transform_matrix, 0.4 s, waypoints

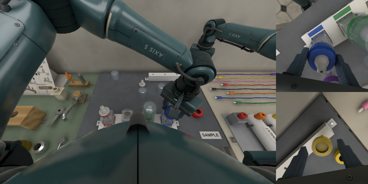R 591 -332 108, 0 0 -100, -49 -87 0, 60. L 282 -132 129, 0 1 -100, 73 68 1, 53. Base. Head 0 52. Camera 105 0 480, 62 0 -79, 0 -100 0
right matrix: 0.869 -0.494 0.001 0.591 -0.494 -0.869 0.000 -0.332 0.001 -0.001 -1.000 0.108; gripper: 0.060
left matrix: -0.683 0.730 0.001 0.282 0.730 0.683 0.006 -0.132 0.003 0.005 -1.000 0.129; gripper: 0.053
base: 0.000 0.000 0.000
head: -0.001 0.906

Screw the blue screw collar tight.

left matrix: 0.096 0.995 0.002 0.282 0.995 -0.096 -0.001 -0.132 0.000 0.002 -1.000 0.129; gripper: 0.045
head: -0.003 0.905
